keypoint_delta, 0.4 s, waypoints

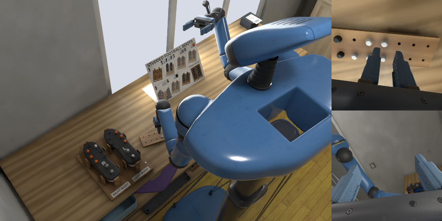R 173 943 1242, -64 -13 -76, -76 24 60, 94. L 34 1496 1019, 0 100 -1, -96 0 -29, 25. Base. Camera 2388, 3 79 61, 100 -4 0

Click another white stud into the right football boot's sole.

R500500500 L540540514499499505501499498
